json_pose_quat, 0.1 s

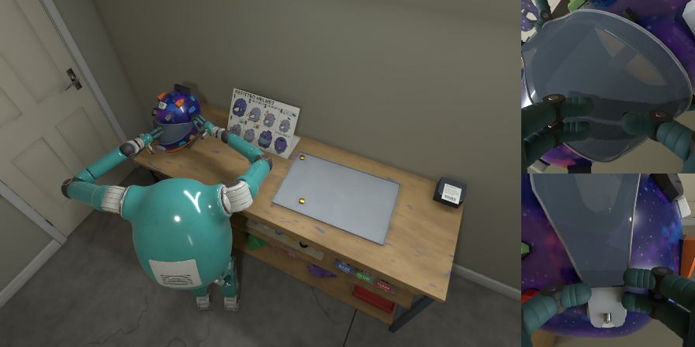R 655 66 999, 51 86 0, -1 0 100, 26, tips 0 -23 128, 12 21 131, -12 19 130. L 590 244 990, 84 -45 -31, 14 73 -67, 23, tips 0 19 124, 12 -19 127, -12 -22 126. Base. Camera -665 -395 2211, 62 5 -79, 2 -100 -5
{"right": {"position": [0.655, 0.066, 0.999], "rotation": [0.188, 0.185, 0.681, 0.683], "gripper": 0.026, "thumb": [0.000, -0.023, 0.128], "index": [0.012, 0.021, 0.131], "middle": [-0.012, 0.019, 0.130]}, "left": {"position": [0.590, 0.244, 0.990], "rotation": [0.471, -0.119, 0.801, -0.349], "gripper": 0.023, "thumb": [0.000, 0.019, 0.124], "index": [0.012, -0.019, 0.127], "middle": [-0.012, -0.022, 0.126]}, "base": [0.000, 0.000, 0.000]}

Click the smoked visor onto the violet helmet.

{"right": {"position": [0.656, 0.066, 0.998], "rotation": [0.186, 0.187, 0.679, 0.685], "gripper": 0.024, "thumb": [0.000, -0.023, 0.129], "index": [0.012, 0.020, 0.129], "middle": [-0.012, 0.018, 0.129]}, "left": {"position": [0.592, 0.245, 0.987], "rotation": [0.468, -0.123, 0.803, -0.348], "gripper": 0.019, "thumb": [0.000, 0.018, 0.127], "index": [0.012, -0.018, 0.129], "middle": [-0.012, -0.019, 0.129]}, "base": [0.000, 0.000, -0.001]}
